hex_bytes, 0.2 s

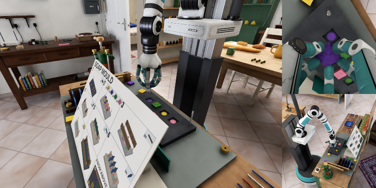R 36 312 615, 0 100 0, 45 0 -90, 33, tips 0 -25 147, 22 -7 147, 13 19 146, -14 20 146, -23 -8 146. Base. Camera 441, 0 52 86, 100 0 0

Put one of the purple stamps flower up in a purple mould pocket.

83A8329A17FC8107AEE29800800800800800800800800800800800800800800800800800800
